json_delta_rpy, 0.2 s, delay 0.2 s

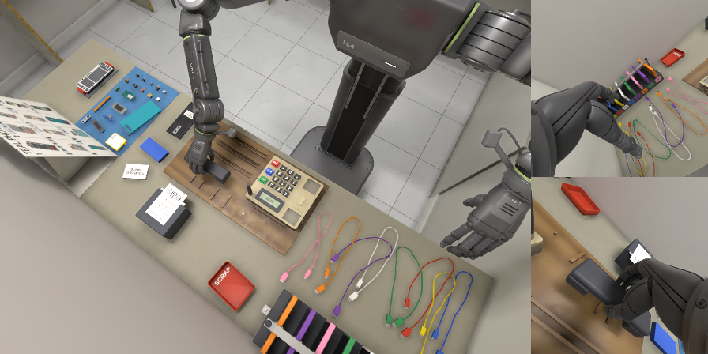R 540 -277 904, 0 0 -100, 99 10 0, 36, tips 14 14 104, 18 63 105, 3 63 105, -11 63 102, -24 58 92. L 423 331 1208, 0 0 -100, -100 0 0, 81, tips 13 10 103, 18 -89 104, 3 -90 105, -11 -90 102, -24 -88 86. Base. Camera 711 111 1738, -28 -23 -93, -58 81 -3

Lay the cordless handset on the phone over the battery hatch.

{"right": {"position": {"x": -13.7, "y": 45.6, "z": 26.2}, "rotation": {"roll": -0.1, "pitch": -0.1, "yaw": 10.8}, "grip": 0.27}}
